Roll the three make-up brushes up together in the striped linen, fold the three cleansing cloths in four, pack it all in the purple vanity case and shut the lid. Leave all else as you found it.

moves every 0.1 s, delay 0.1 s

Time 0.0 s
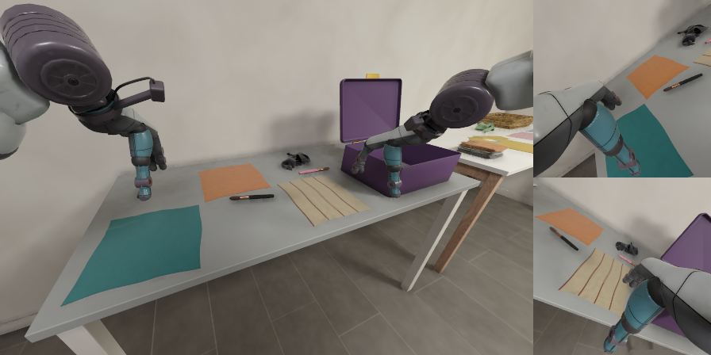C528 R582564372500600499471501596119t521486652i530630654m506630655e646462260 L439550348500600499529499404119t522514652i530370654m506370654e360535257 E484528

hold
B505500500
B518500500
B534500500
B547500500
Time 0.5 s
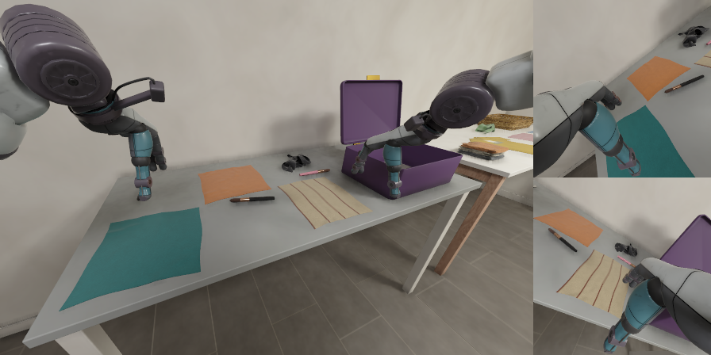C527 R582563373500600500471500596119t521486652i530630654m506630655e646462260 L439549348500600500529500404119t522514652i530370654m506370654e360536257 E484528

B553500500
B551500500
B541500500
B525500500
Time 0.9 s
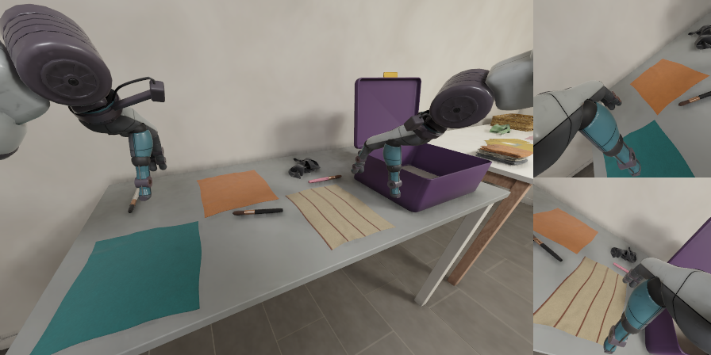C528 R582564372500600499471501596119t521486652i530630654m506630655e647461256 L439550348500600499529499404119t522514652i530370654m506370654e361535253 E484528

hold
hold
hold
hold
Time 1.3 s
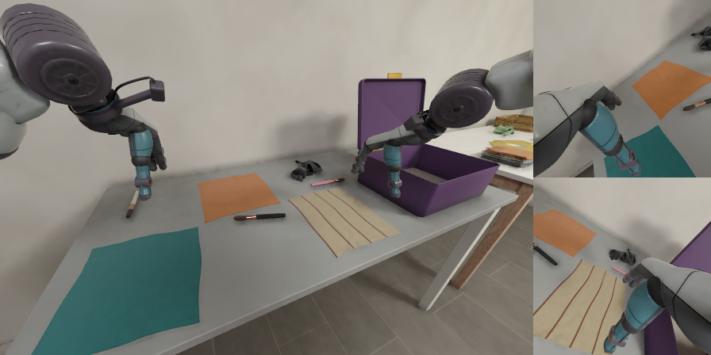C528 R582564372500600499471501596119t521486652i530630654m506630655e646462260 L439550348500600499529499404119t522514652i530370654m506370654e360535257 E484528

hold
hold
hold
hold
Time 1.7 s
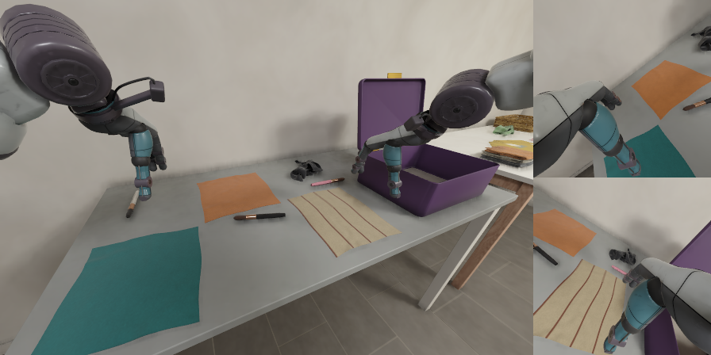C528 R582564372500600499471501596119t521486652i530630654m506630655e646461259 L439550348500600499529499404119t522514652i530370654m506370654e360535256 E484528

hold
hold
R492501501t500501500i500499500m500499500 L495503504500504500500t500499500i500501500m500501500
R483500501500501500500t500504501i500496501m500495500e495499509 L490505508500508500500t500496501i500504501m500505500
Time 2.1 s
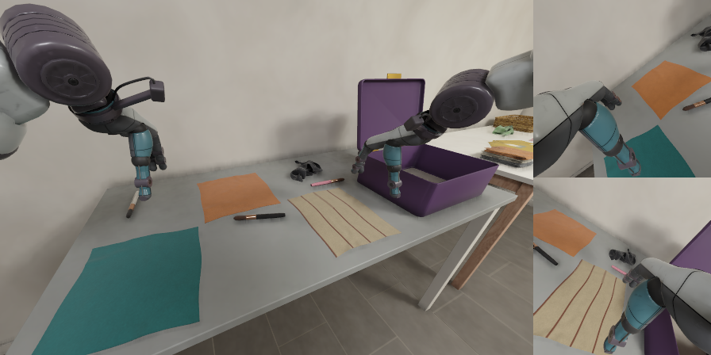C528 R582564372500600499471501596119t521486652i530630654m506630655e646462260 L439550348500600499529499404119t522514652i530370654m506370654e360535257 E484528

R474500502t500507501i500493501m500492500e494500514 L484508513500512500500t500493501i500507501m500508500
R469500503500502500500t500509501i500491501m500490500e494503518 L482510516500516500500t500491501i500509501m500510500
R467501503500502500500t500511500i500490500m500490500e493503520 L481510517501517499500t500489500i500510500m500510500
R466502503500502500500t500511500i500490500m500489500e494506521 L480510517501517499500t500489500i500510500m500511500
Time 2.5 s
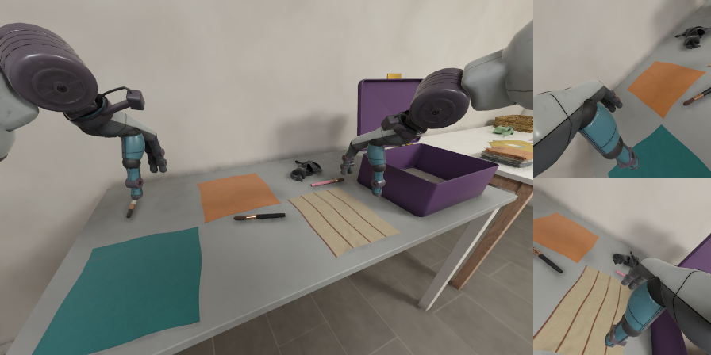C528 R571564373500600499474501596104t522495653i530620655m506621654e643461265 L433553353499600499509499400105t522505653i530380655m506379654e358539253 E484528

R466501502t500511500i500490500m500489500e493506522 L480510517500517500500t499489500i500510500m500511500
R467502502501502501500t500510500i500490500m500489500e488500520 L480511517500517500500t499490500i500510500m500511500
R467501502501502501500t500511500i500489500m500489500e490503521 L480510517501517499500t500489500i500511500m500511500
R467502501500502500500t500511500i500490500m500489500e490505522 L480511517501517499500t500489500i500510500m500511500
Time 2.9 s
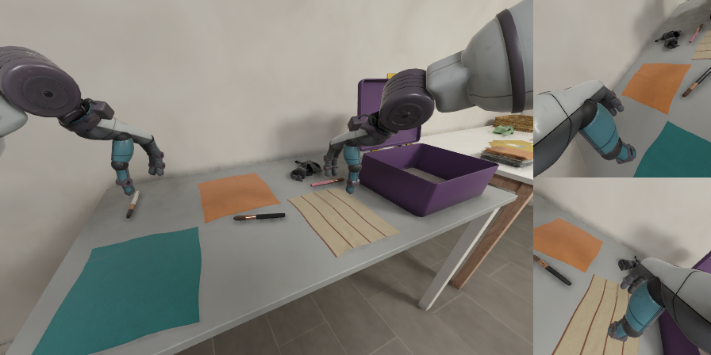C528 R556565374500600500477500597077t522509653i530607655m506607654e639462274 L424558360500600499484499401078t521491653i530393655m506393654e356543249 E484528

R468502501500502500500t500511500i500490500m500489500e492510523 L480510517501517500500t500490500i500510500m500511500
R468502502500502501500t500509500i500495500m500495500e490508523 L481511517500517500500t500491500i500505500m500505500
R468503501t500502500i500495500m500495500e491510524 L481510517500517500500t500498500i500505500m500505500
R467503501500501501500t500502500e488508524 L481510518501517500500t500498500
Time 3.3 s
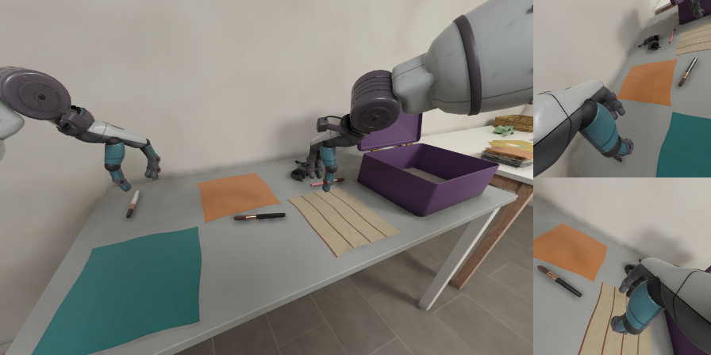C528 R542565374500600500479501598054t522521653i530596655m506596655e634465284 L416562367500600499460499408055t521479653i530404655m506404654e356547249 E484528

R468505500500502500500i500497500m500498500e488511525 L480511517501517500500m500501500
R468506500500502500500t500509499i500493499m500497499e485509525 L480511517500517500500t501491499i500507499m500503499
R468508500500502501500t500501500i500499500m499500500e485512526 L481510517500517500500t500498500i500501500m499500500
R468509501501502501500i500501500m500501500e483511525 L481510517500517500500m499500500
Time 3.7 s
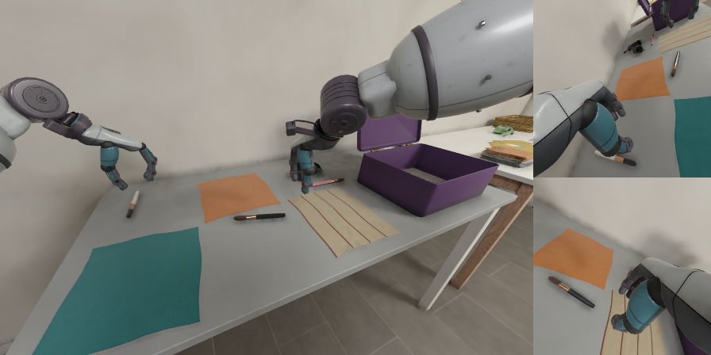C528 R529567374501600500482501598045t522525653i530590654m506592654e628469294 L408567375501600500438500422046t522475653i530409654m506408654e359550254 E484528

R469511500500502500500e483515527 L480511517500517501500i500497500m500499500
R469511499500502500500e485520528 L480510518500517501500
R469512499500502501500e487525529 L480510518500517501500t500501500
R470513500500502501500e485525528 L482510517500517501500
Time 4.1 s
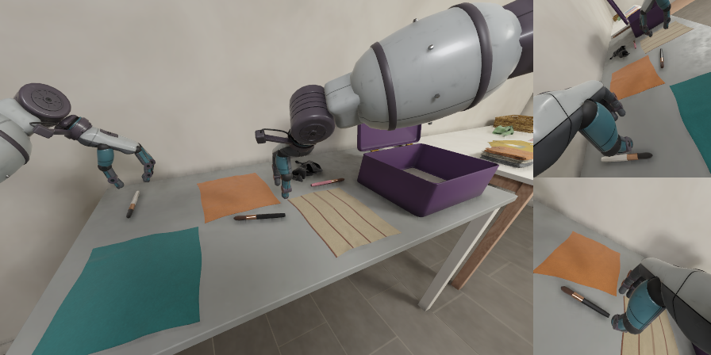C528 R515572374501600500485500599050t521523653i530593655m506594654e621475306 L399571382501600500420500440049t521477653i530407655m506407654e365550263 E484528

R472512500e482516523 L483509515500515501500
R476511499500501500500e482513519 L485508513500513501500
R481508498e487512515 L488505510500510501500
R487507499500501501500e492512511 L492504507500507501500
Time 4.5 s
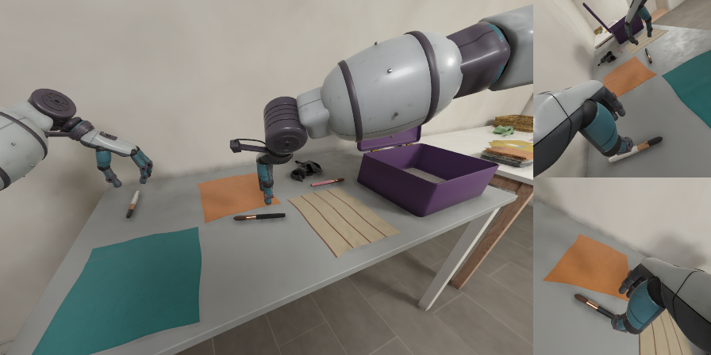C528 R504577374501600500487500599050t521523653i530593655m506594654e613482316 L392575388501600499409500458050t521477653i530407654m506407654e373548273 E484528

R493503500e496507506 L496501504501504501500
hold
L500499500500500500500
hold
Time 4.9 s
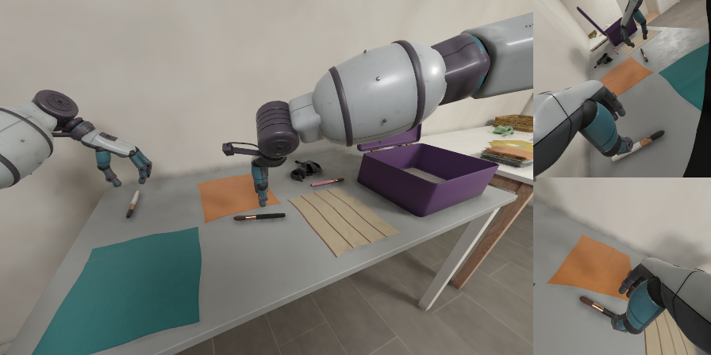C528 R501578374500600500488500599050t521523653i530593655m506594654e611486319 L390576389500600500407500463050t521477653i530407654m506407654e376547277 E484528

hold
hold
hold
R499505499t500504500i500496500m500497500e500506503 L497505500t500496500i500503500m500503500
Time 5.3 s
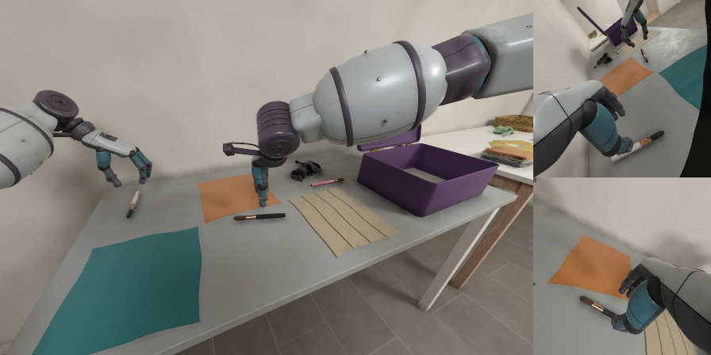C528 R501578374500600500488500599050t521523653i530593655m506594654e611486319 L390576389500600500407500463050t521477653i530407654m506407654e377547277 E484528

R498510499t500505500i500495500m500495500e501514507 L494511500t500495500i500505500m500504500
R498516500e501518509 L491518501m500504500
R498519500501500500500t500503500m500499500e499517509 L491521502500501501500t500495499m500501500
R499521500t500509499i500494499m500498500e497514508 L493523501t499500500
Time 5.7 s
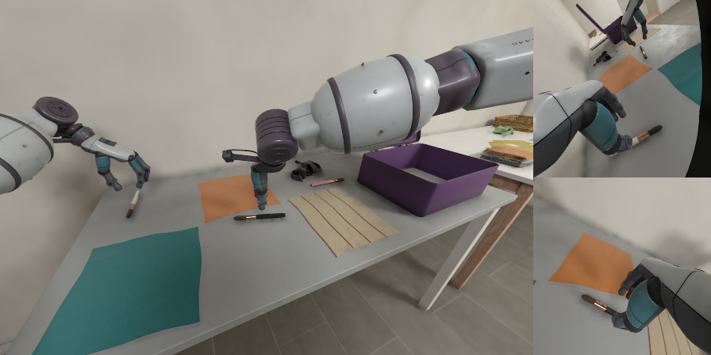C528 R501583373500600500488500599041t522527653i530588655m506589654e611490321 L388581389500600500407500463041t521473653i530411654m506411654e377548277 E484528

R499519499t500501500i500499500m500499500 L496523501t500497500i500502500m500501500
R499518499t500498500i500501500 L497521500t501492499i500506499m500503500
R499515500 L499518500t501500500i500501500m500499500
R500513500i500502500 L500514500t500503500i500498500m500500501
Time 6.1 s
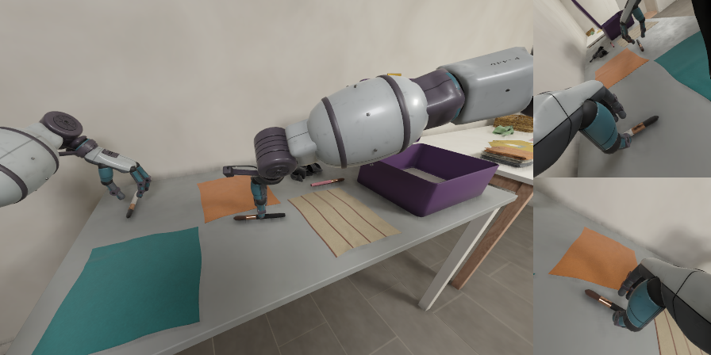C528 R500591373500600501488499599038t522529653i530587655m506588654e610495324 L386590390499600500407499464033t522467653i530415654m506412654e377552277 E484528

R500509500 L500511500
R500505500 L500505500m500501500
hold
hold
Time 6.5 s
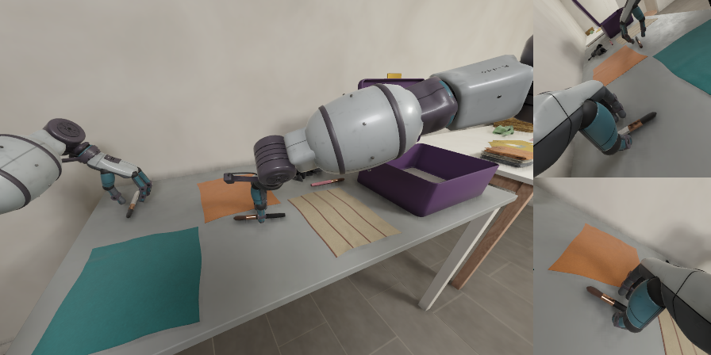C528 R500594373500600501488499599040t521528653i530588655m506588654e609496325 L386594390499600500407499464039t521472653i530412654m506412654e377555276 E484528

hold
L500501500
R500501500 L500502500
R500503500 L500503500
R500504500 L500503500
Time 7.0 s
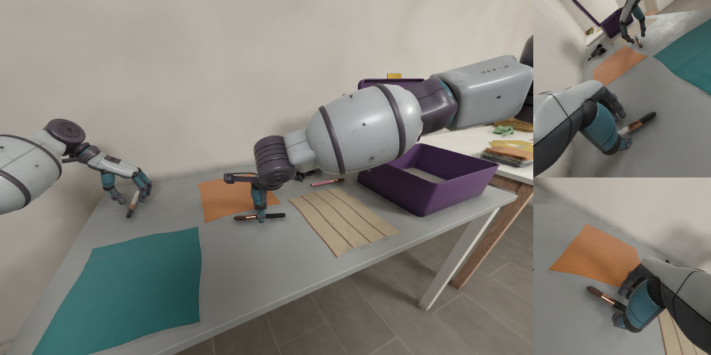C528 R500594373500600501488499599040t521528653i530588655m506588654e609496325 L386594390499600500407499464039t521472653i530412654m506412654e377555276 E484528

R500504500 L500504500
R500503500 L500504500
R500503500 L500504500
R500504500 L500503500
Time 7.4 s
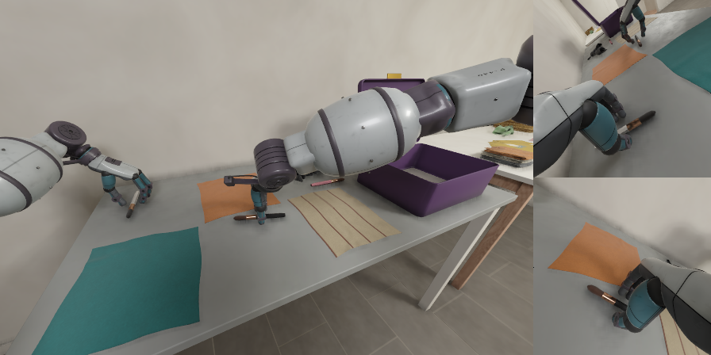C528 R500596373500600501488499599040t521528653i530588655m506588654e609497325 L386596390499600500407499464039t521472653i530412654m506412654e377556276 E484528

R500504500 L500503500
R500504500 L500503500
R500503500 L500504500
R500504500 L500504500
